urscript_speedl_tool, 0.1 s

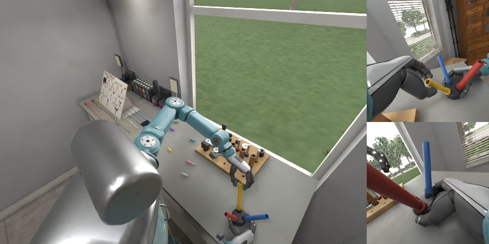R 201 846 306, 6 36 93, 100 0 -6, 60, tips 15 9 124, 24 85 126, 7 84 125. L 206 717 393, -3 88 -47, -86 21 46, 27, tips 15 -26 124, 24 -68 125, 7 -68 125. Base. Camera 863, -4 65 76, 100 6 0

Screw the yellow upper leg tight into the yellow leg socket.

speedl(in_tool([0.000, 0.000, 0.000, 0.00, 0.00, 0.00]), a=5) # right
rq_move(134) # right
set_thumb([0.000, 0.000, 0.000]) # right
set_index([0.000, 0.000, 0.000]) # right
set_middle([0.000, 0.000, 0.000]) # right
speedl(in_tool([0.005, 0.000, 0.007, 0.04, 0.08, -1.09]), a=5) # left
rq_move(183) # left
set_thumb([0.000, 0.000, 0.000]) # left
set_index([0.000, 0.000, 0.000]) # left
set_middle([0.000, 0.000, 0.000]) # left
set_base([0.000, 0.000, 0.00])
